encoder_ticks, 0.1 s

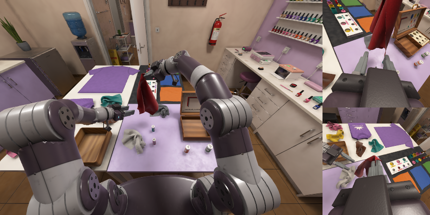R joints -10 -2 42 51 50 52 -90, 561 37 1242, 48 70 -53, 87 -33 37, 2. L joints 20 0 31 110 88 51 -133, 490 161 1055, 62 -60 -50, -70 -72 1, 46. Torso joints 657. Base. Camera 23 -4 1536, 70 -4 -71, -6 -100 0
1933,2031,2531,2630,2618,2638,1025,2,2277,2049,2402,3296,3048,2631,537,46,657,0,0,2048

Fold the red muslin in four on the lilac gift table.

1933,2030,2532,2630,2618,2639,1024,3,2244,2023,2416,3320,3072,2618,525,42,657,0,0,2048
